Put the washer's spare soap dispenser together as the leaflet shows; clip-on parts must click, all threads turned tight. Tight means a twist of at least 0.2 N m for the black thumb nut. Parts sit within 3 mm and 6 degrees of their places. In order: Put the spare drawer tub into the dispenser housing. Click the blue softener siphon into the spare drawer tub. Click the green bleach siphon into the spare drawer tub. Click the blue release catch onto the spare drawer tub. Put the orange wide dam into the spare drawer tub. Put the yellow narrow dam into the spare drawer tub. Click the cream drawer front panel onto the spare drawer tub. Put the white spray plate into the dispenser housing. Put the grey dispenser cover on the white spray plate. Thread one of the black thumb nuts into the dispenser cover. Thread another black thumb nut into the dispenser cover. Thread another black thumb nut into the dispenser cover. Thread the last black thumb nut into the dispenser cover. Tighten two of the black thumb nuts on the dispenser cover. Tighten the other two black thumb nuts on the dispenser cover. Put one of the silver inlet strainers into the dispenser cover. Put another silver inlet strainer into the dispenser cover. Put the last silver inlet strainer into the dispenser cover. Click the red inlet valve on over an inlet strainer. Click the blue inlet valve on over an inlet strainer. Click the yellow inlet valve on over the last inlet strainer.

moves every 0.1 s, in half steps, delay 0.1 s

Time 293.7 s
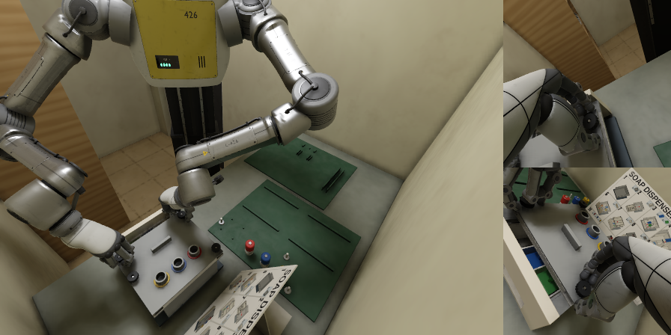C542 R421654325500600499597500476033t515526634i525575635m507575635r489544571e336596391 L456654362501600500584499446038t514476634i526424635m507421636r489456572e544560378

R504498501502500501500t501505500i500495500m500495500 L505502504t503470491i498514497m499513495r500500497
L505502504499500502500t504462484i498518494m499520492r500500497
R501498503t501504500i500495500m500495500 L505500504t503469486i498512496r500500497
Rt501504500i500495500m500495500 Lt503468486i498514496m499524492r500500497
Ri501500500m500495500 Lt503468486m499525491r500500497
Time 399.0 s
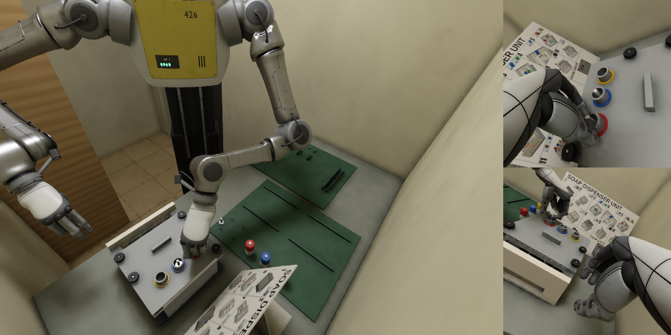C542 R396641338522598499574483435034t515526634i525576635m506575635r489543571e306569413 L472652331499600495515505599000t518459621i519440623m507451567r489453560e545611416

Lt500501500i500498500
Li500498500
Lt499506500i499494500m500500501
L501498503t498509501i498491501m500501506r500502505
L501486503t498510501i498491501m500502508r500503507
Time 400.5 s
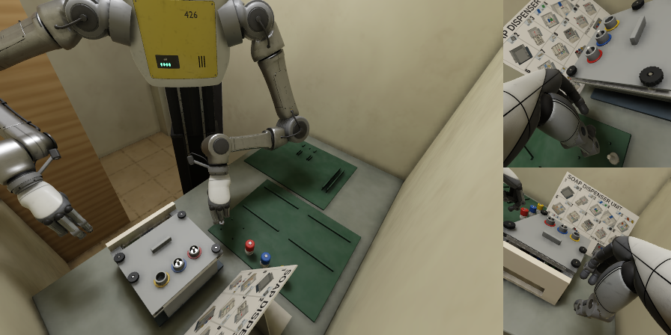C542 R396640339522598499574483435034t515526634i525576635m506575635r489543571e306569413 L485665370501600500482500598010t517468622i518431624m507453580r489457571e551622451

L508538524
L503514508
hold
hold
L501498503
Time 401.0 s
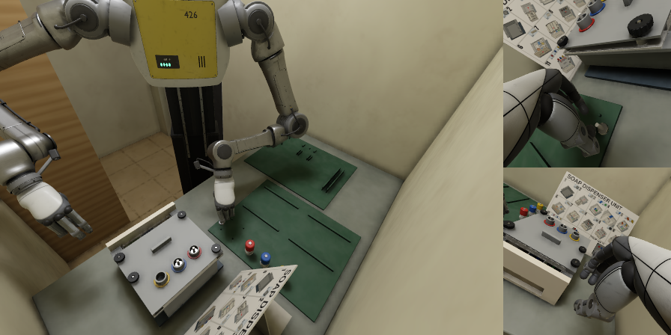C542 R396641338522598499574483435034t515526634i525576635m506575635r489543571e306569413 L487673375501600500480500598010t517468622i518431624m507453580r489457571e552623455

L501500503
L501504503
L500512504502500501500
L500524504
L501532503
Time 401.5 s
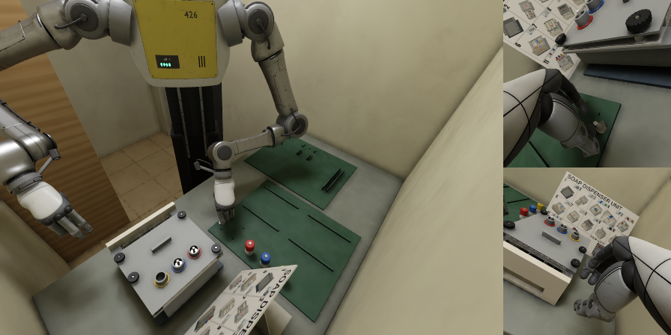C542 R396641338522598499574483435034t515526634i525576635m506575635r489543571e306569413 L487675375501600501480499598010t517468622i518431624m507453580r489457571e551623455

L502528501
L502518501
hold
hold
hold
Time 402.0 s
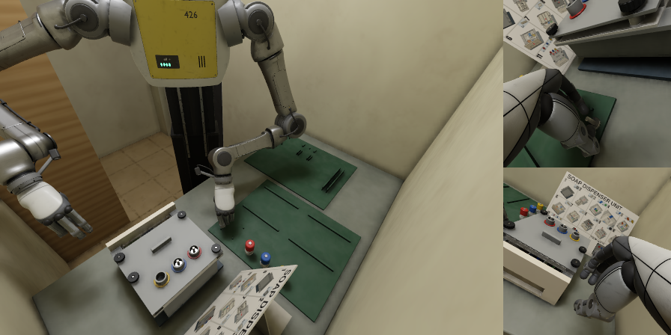C542 R396641338522598499574483435034t515526634i525576635m506575635r489543571e306569413 L487680375501600501480499598009t517468622i518431624m507453580r489457571e550624456

Lt500497500i500503500
L501500503t501496500i501505500
Lt501496500i501505500
Lt501496500i501505500
Lt500496500i500505500
Lt500496500i500505500
Lt500496500i500505500
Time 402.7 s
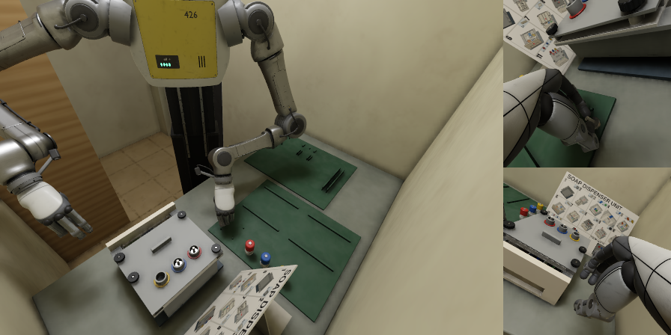C542 R396641338522598499574483435034t515526634i525576635m506575635r489543571e306569413 L486680375501600501480499598000t518461622i519439624m507453580r489457571e550624456

Lt499500500i500501499
Lt500497499i501503498m499500499r500500499
L501498503t500494498i501506497m500500497r500500497
L501488503t500492497i501507496m500500496
L502474501t500493497r500500497e506494490
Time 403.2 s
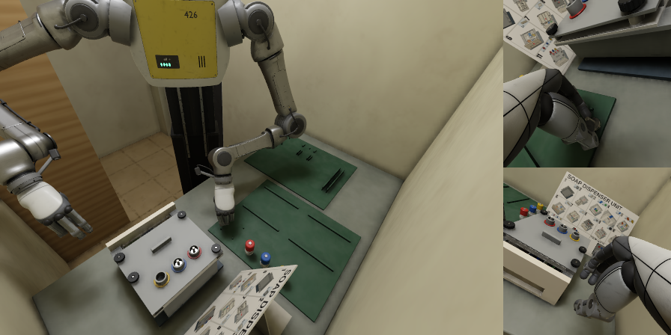C542 R396641338522598499574483435034t515526634i525576635m506575635r489543571e306569413 L486680375501600501480499598000t518460622i519441624m507453578r489456569e550624456

L500444494t500493498i501507497m500500497r500500497e509492478
L492412482t500493498m500500497r500500497e499494463
L476392456t500493498m500500497r500499497e481496433
L460386426501504498500t500493497m500500497r500499497e463492397
L448388398501508498500e450482371
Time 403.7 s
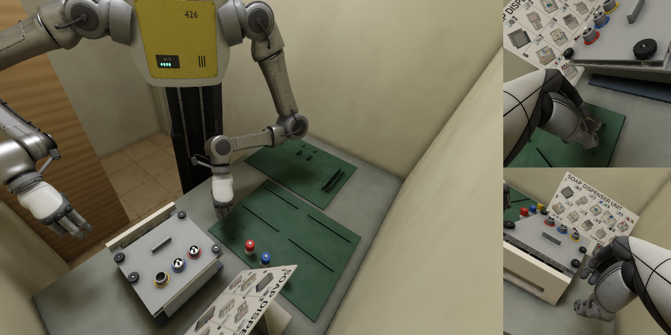C542 R396640339522598499574483435034t515526634i525576635m506575635r489543571e306569413 L483660369500600500481500598000t518459622i519441624m507453573r489456564e548622442

L440396380500514500500t500493497m500500497r500499497e443468360
L438424374502520501500e447458367
L435454376501526503500t500493498m500500497r500499498e452452382
L437478376499526502500e454450398
L440494380499526502500t500493498m500499498r500499499e450448409
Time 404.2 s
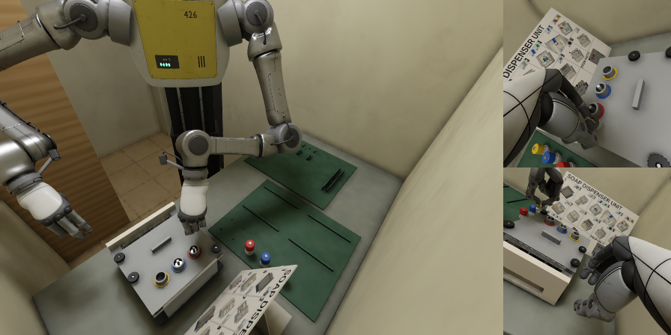C542 R396641338522598499574483435034t515526634i525576635m506575635r489543571e306569413 L467641336501600502498498600000t518459622i519441624m507453569r489454561e534611409

L446510391499524504500e451454427
L456520410499520504500e455462446
L473526442497512503500
L489524472497506503500
L498516493
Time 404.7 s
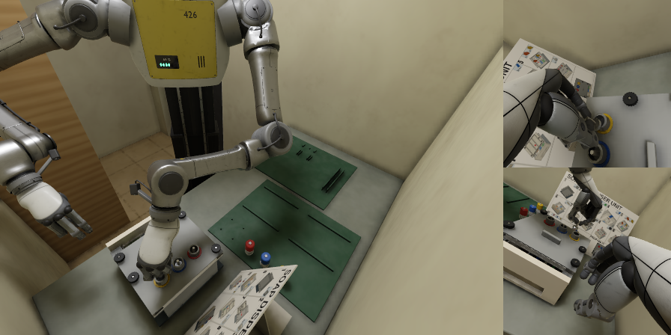C542 R396641338522598499574483435034t515526634i525576635m506575635r489543571e306569413 L455645313501600504514496599000t518459622i519441624m507452568r489454560e523603397

hold
L503500503497500501500
hold
L502500501496500500500
L502500501487500501500
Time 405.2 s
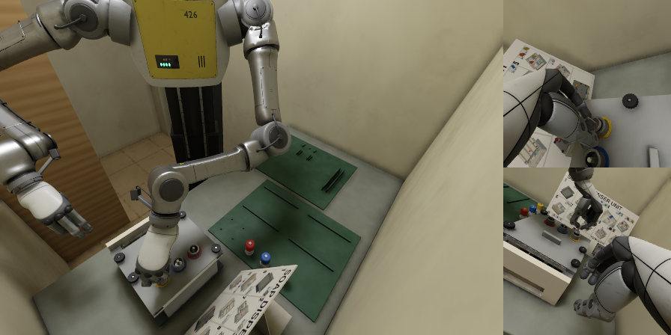C542 R396641338522598499574483435034t515526634i525576635m506575635r489543571e306569413 L455646312500600502515498599000t518459622i519441624m507452568r489454560e524603397

L503500503480500503500
L502502505484500502500
L502506505493500502500
L501510503
L501512503
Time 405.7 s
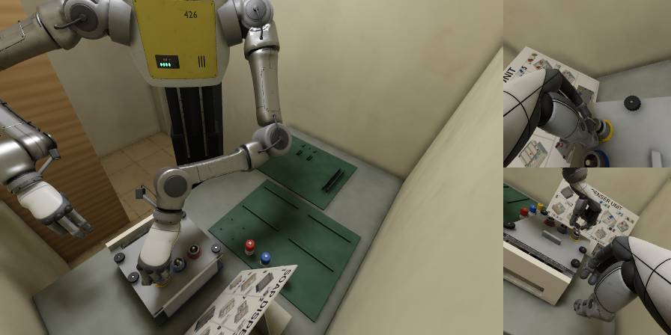C542 R396640339522598499574483435034t515526634i525576635m506575635r489543571e306569413 L455647312499600491515509598000t518459622i519441624m507452568r489454560e525607401

L501514503
L501514503
L501512503
L503508503
L504506501
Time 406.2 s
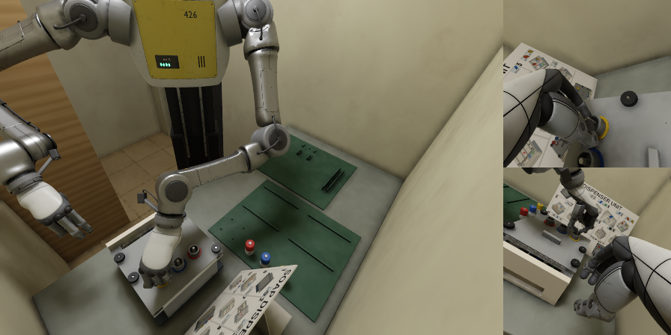C542 R396641338522598499574483435034t515526634i525576635m506575635r489543571e306569413 L455651312499600492515509598000t518459622i519441624m507452568r489454560e524608402

L502504501
L501502503
hold
hold
Lt500495498i501506497
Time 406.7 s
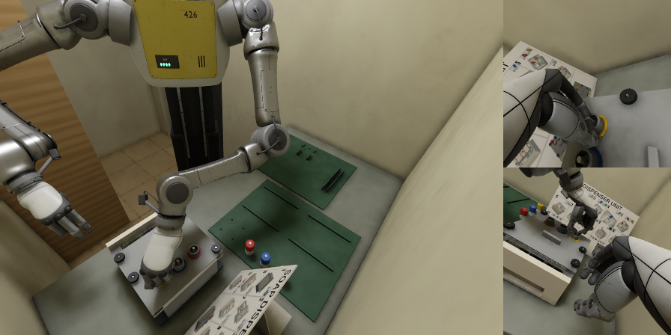C542 R396641338522598499574483435034t515526634i525576635m506575635r489543571e306569413 L455652312499600491515509598000t518459622i519441624m507452568r489454560e524608402

Lt500498499i500502499
Lt500501500i500499500
hold
Lt500501500i500499500
Lt500501500i500499500
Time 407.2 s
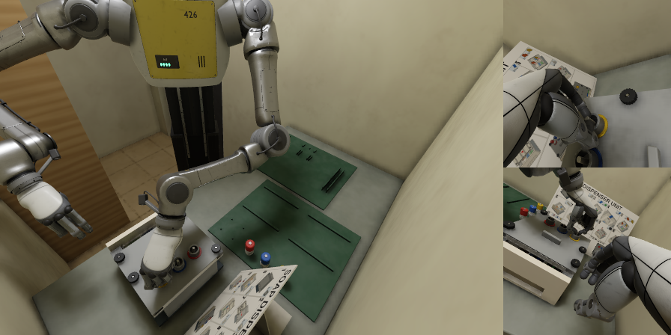C542 R396641338522598499574483435034t515526634i525576635m506575635r489543571e306569413 L455652312499600491515509598000t518460621i519440624m507452568r489454560e524608402

Lt499504500i499497500
L501498503t499508501i499491500m500501504r500501503
L501488503t499509501i499490500m500502507r500501505
L501476503t499508501i499491500m500502508r500501506
L501470503t500502501i500499500m499500507r500501506
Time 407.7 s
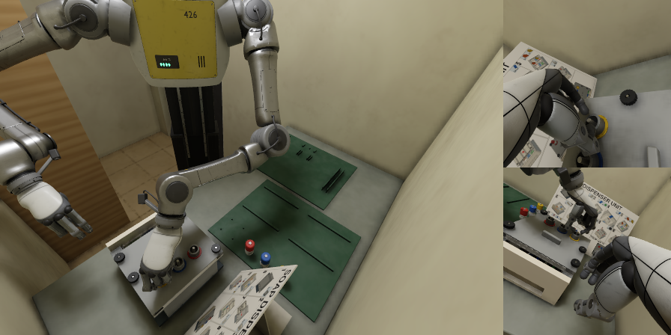C542 R396641338522598499574483435034t515526634i525576635m506575635r489543571e306569413 L455650312498600491515509598011t516469622i518429623m507454574r489455565e524608402

L501470503t500498500i500502500m499499505r500501505e505486487
L501480503t500497500i500503500r500501504
Li500502500
Lm500500501
Lt500499500
hold
Lt499503503i500496504m500500505
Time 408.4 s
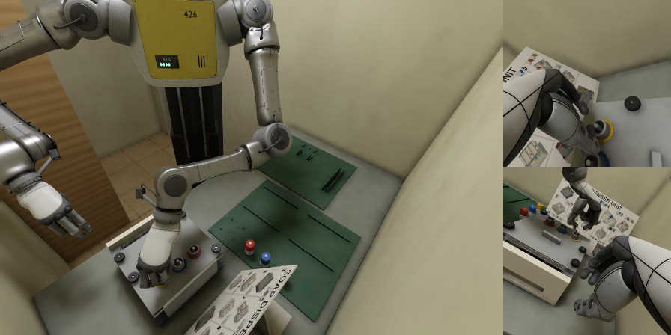C542 R396641338522598499574483435034t515526634i525576635m506575635r489543571e306569413 L455647312499600491515509598008t517467622i518431624m507454579r489456571e526606401

Lt497514510i498481511m499496522
Lt494530512i504468512m498473545
Lt494535507i507468506m498449546r500500501
Lt495527500i504480499m500441528
Li504490498m502464508
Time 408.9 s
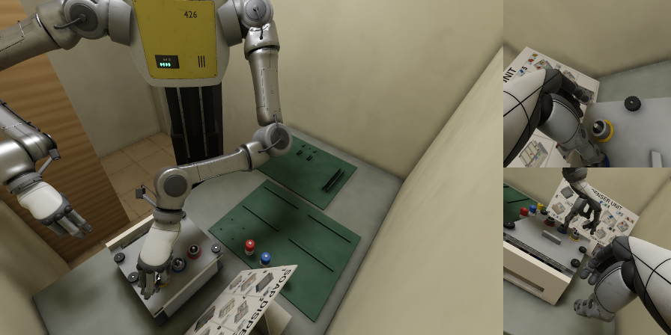C542 R396641338522598499574483435034t515526634i525576635m506575635r489543571e306569413 L455647312499600491515509598090t510504635i523391636m504405635r489456571e525606401

Lt499506499m502483501
Lm501494500
L503496503t501496501i501500500m501503500
L509486506t501492501i500505501m500508500
L517478511500496500500t502490501i500508501m500511500
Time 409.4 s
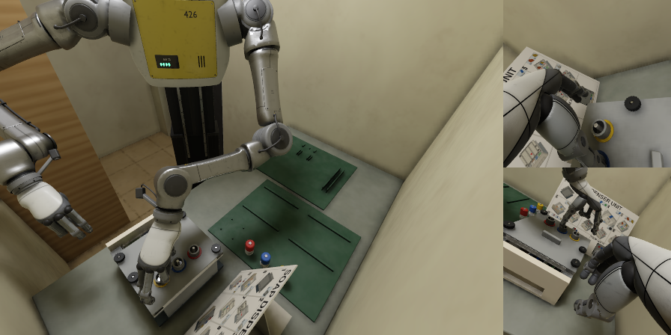C542 R396641338522598499574483435034t515526634i525576635m506575635r489543571e306569413 L455646312499600491515509598097t509505634i525390636m507393636r489456572e526606401

L543482528500490500500t502490500i500509500m500510500
L569492544500484500500t502490500i500509500m500510500
L594498561502478501500t502490500i500509499m500510500
L610500569502474501500t502490500i500510500m500511500e571524565
L617506574501474498500t502490500i500509500m500511500e575520572
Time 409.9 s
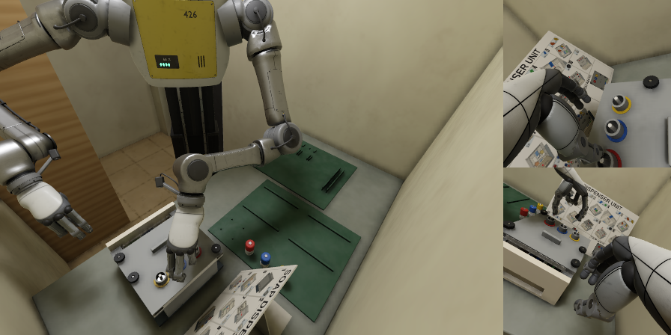C542 R396641338522598499574483435034t515526634i525576635m506575635r489543571e306569413 L474643324499600491499509600064t512489634i525406636m507410636r489456572e540611413

L619518575503474499500t502490500i500510500m500505500e569518581
L619542575503476499500t500498500i500510500m500505500e567518593
L616564571503482499500t500498500i500504500m500504500e564514600
L604576564501490498500t500502500m500501500e555508595
L584574554501494498500t500495499i500502499m500502499r500500499e544502580
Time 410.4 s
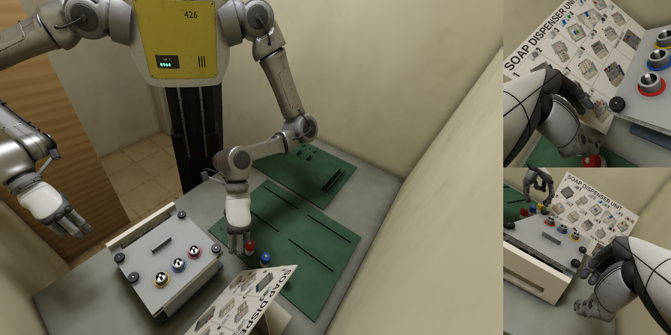C542 R396640339522598499574483435034t515526634i525576635m506575635r489543571e306569413 L504655342501600492482508598047t513481634i525417636m507419636r489456572e557615438

L554554536t500499500i500502500m500501500r500501500
L528530517i500501500m500501500
L510512506t500496500i500502500m500503500r500500499
Lt500499500i500501500m501500500r500499500
Lm500499500
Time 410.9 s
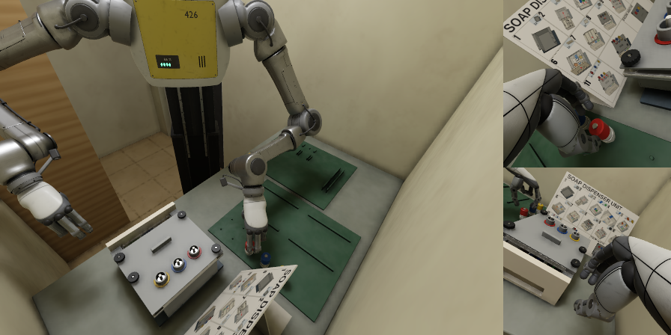C542 R396641338522598499574483435034t515526634i525576635m506575635r489543571e306569413 L512664347502600492481508598041t514478634i525420635m507421635r489456571e561615445

Lt500501500m500499500r500500501
L501500503
L501510503
L500522504
L500540504
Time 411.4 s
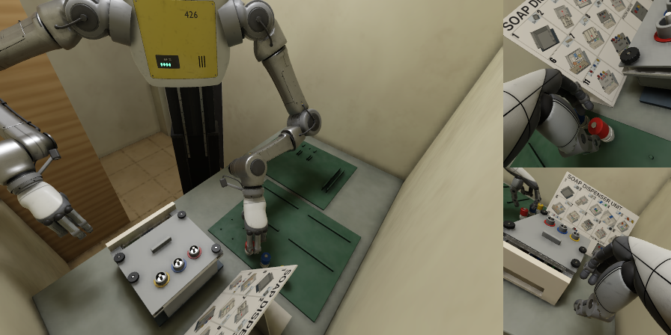C542 R396641338522598499574483435034t515526634i525576635m506575635r489543571e306569413 L512666347502600493481508598043t514479634i525420635m507420635r489456572e560616446

L501550503
L501544503
L501530503
L501516503
hold
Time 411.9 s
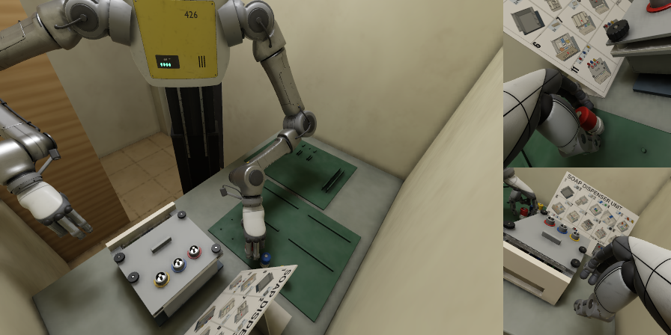C542 R396641338522598499574483435034t515526634i525576635m506575635r489543571e306569413 L511676347502600493481508598043t514479634i525420635m507420635r489456572e557618448

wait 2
Lt500497500i500504500m500504500
Lt501496500i500505500m500505500
Lt501496500i500505500m500505500
Lt501496500i500505500m500505500
Li500505500m500505500
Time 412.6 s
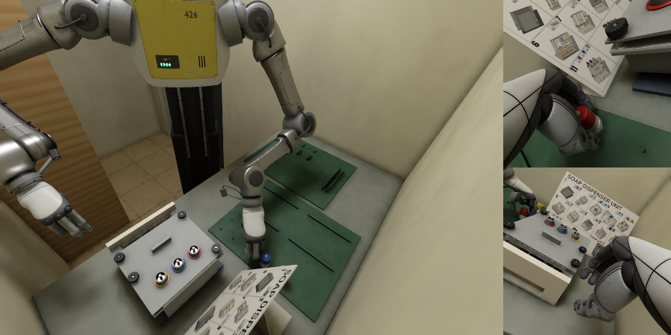C542 R396641338522598499574483435034t515526634i525576635m506575635r489543571e306569413 L511676347502600492481508598033t514475634i525425636m507425635r489456572e557618448

Lt500497500i500505500m500505500
Lt501497500i500505500m500505500
Lt501496500i500505500m500505500
Li500506500m500505500
Lt500501500i500501499m500501499
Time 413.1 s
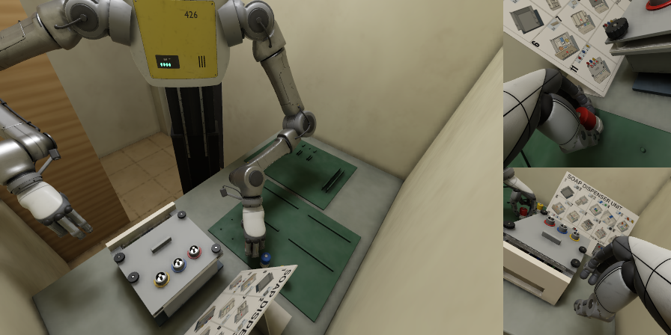C542 R396641338522598499574483435034t515526634i525576635m506575635r489543571e306569413 L512676347502600492481508598022t515470634i525433636m507432636r489456572e557618448

Lt500493498i500504498m500504498r500500498
L501498503t501485496i499507498m500507497r500500497e507494494
L501488503t502480494i499509497m499510496r500500497
L501470503t501482495i498509497r500500497
L496434500t501485496r500500497
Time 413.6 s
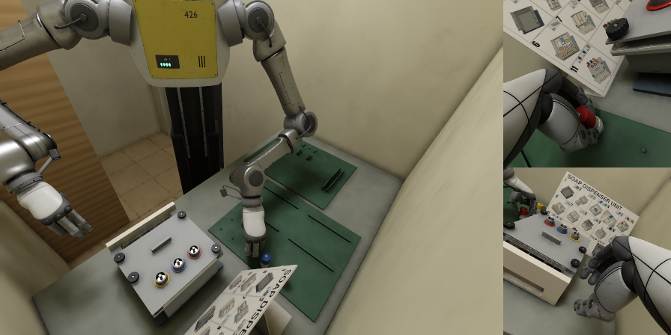C542 R396641338522598499574483435034t515526634i525576635m506575635r489543571e306569413 L512675347502600492481508598018t516468633i526434635m507432636r489456569e558617447

L483402495t501489497i499507498m500509496r500500497
L451384483500504500500t501486496i499508498m500509496r500500497e497484441
L417378470502510501500t501484496i499509498m500510496r500499497e477486411
L388382456502518501500t501482495i498510497m500511495r500499497e454484387
L371396451502526501500t501482495r500499497e437480381
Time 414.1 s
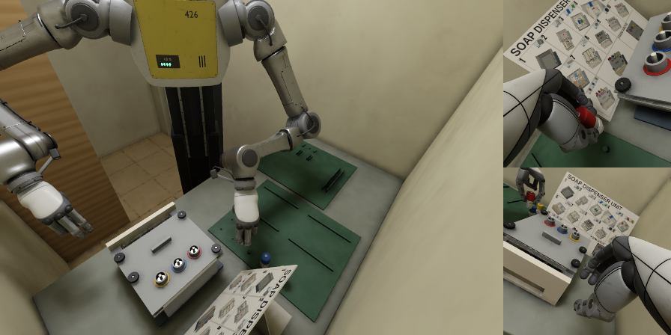C542 R396641339522598499574483435034t515526634i525576635m506575635r489543571e306569413 L499648342501600492485508599018t516468634i526435636m507433636r489456563e555614431

L374436455500528500500t501482494r500499498e434480399
L394482465500526500500t501482494e441486427
L429510478500518500500t501482494r500498499
L466518489499510502500t501482495r500499499
L490514498t501482495
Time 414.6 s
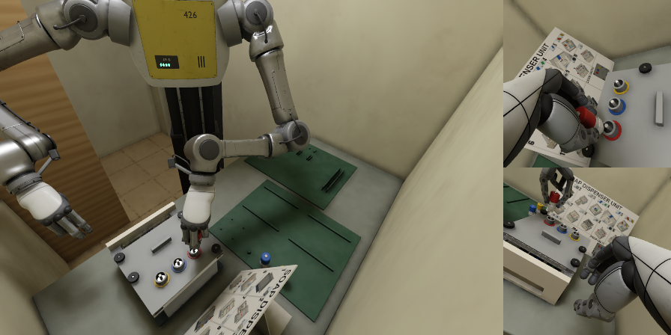C542 R396641338522598499574483435034t515526634i525576635m506575635r489543571e306569413 L472639332500600493505507600018t516468633i526435636m507433636r489453561e542611414

Lt501482495
L501500503t501482495
Lt501482495
Lt501482495
Lt501482495
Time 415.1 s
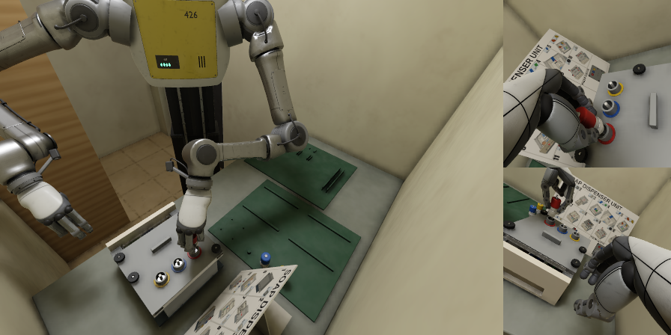C542 R396641338522598499574483435034t515526634i525576635m506575635r489543571e306569413 L471641332499600493506507600018t516468634i526435636m507433636r489453560e542612415

L504500501t501482494
L504504500t501482494
L504506500t501482495
L504508501t501482495
L501508503t501482495
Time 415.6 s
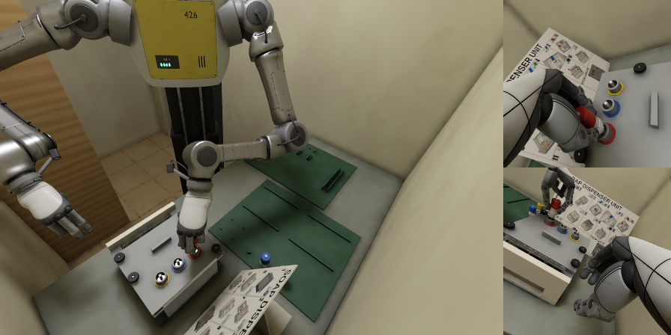C542 R396641338522598499574483435034t515526634i525576635m506575635r489543571e306569413 L472643331499600493506507600018t516468634i526435636m507433636r489453560e542612415

L501508503t501482495
L501506503t501482495
L501506503t501482495
L501506503502500501500t501482495
L501504503503500499500t501482494
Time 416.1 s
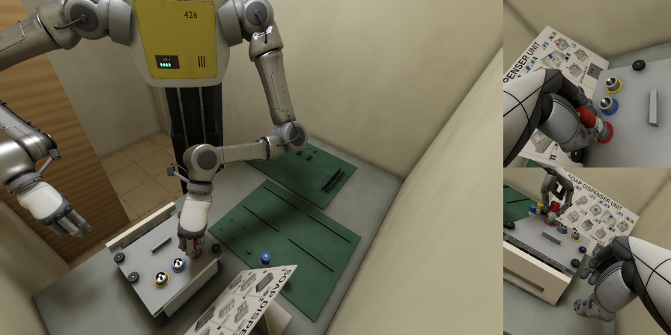C542 R396641338522598499574483435034t515526634i525576635m506575635r489543571e306569413 L471645331499600493506507600018t515468634i526435636m507433636r489453560e541613416

L501502503t501482494
Lt501482495
Lt501482495
Lt501482495
Lt501482495
L502502501503500499500t502472490i497514495m499516493
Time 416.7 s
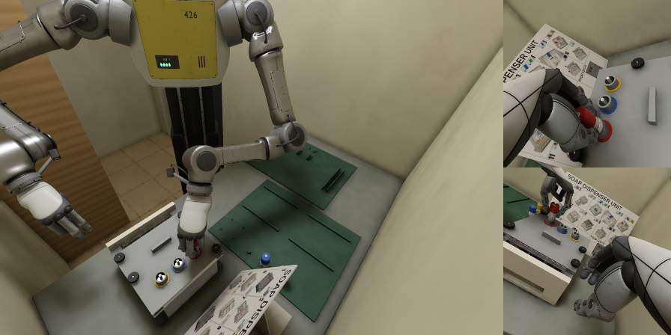C542 R396641338522598499574483435034t515526634i525576635m506575635r489543571e306569413 L471646331500600494506506600018t515468634i526435636m507433636r489453560e541613416

L502508501t504464485i497518492m499520490
L502512501t504464484
L501516503500500500500t504463484i496520492m498522489
L500518504t504463484i495518493
L500522504t504463484
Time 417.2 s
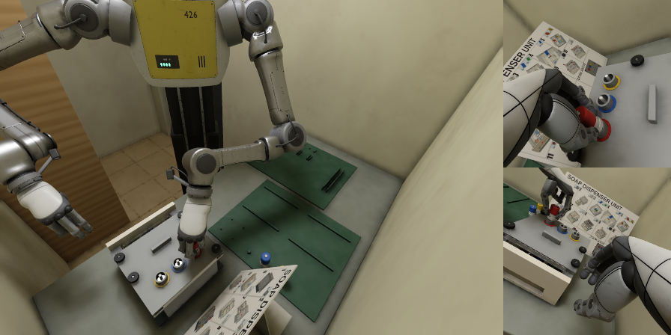C542 R396640339522598499574483435034t515526634i525576635m506575635r489543571e306569413 L471647331500600495506505600017t516467634i526436635m510433636r489453560e540613415

L501526503t504463484i496519492
Lt504463484m496521490
L503518503t504462483
L503508503t504462483
L504500501t504463483
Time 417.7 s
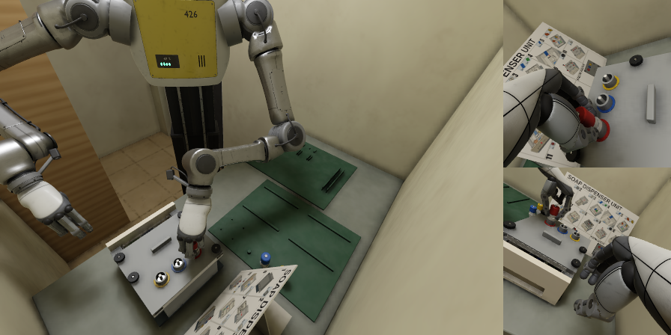C542 R396641339522598499574483435034t515526634i525576635m506575635r489543571e306569413 L471648331500600495507505600017t516468634i525436635m508433636r489453560e540613416

L504492501t504463484
L503488503t504462484e504492491
Lt504462483
Lt505462483
Lt504462483
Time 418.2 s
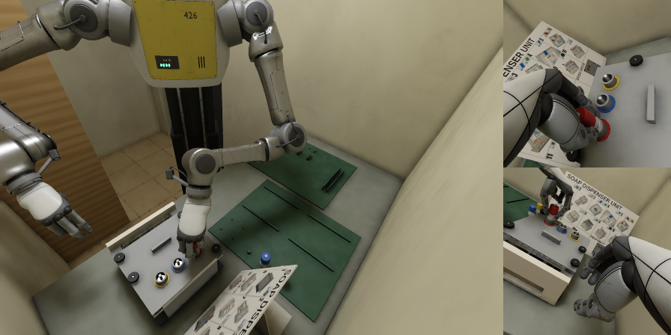C542 R396641338522598499574483435034t515526634i525576635m506575635r489543571e306569413 L471647331500600496507504600017t516468634i525436635m507433636r489453560e541612415

Lt504462483m498521489
L503492503t502480494i499510497m499511496
L504496501t500501500i500501500m501500500
Li500499500m501499500
L503498503
L503494503t500500499i499500500m500499500
L501484503i499500500m500499500
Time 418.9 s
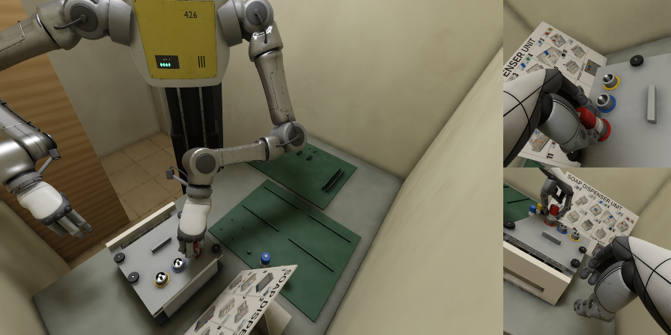C542 R396641338522598499574483435034t515526634i525576635m506575635r489543571e306569413 L471647331500600495506505600022t515470634i526433636m508431637r489453560e541612415

L501460503t499504499i499496499m500495499r500500501
L503428503t499506500i500492498m499491498r500502505
L508406514500498500500t499509500i500488498m499489498r500503507
L514400531500496500500t499506501i500490500m499493500r500502507e511478477
L533418554500490500500t500502501i500496501r500501505e523488501
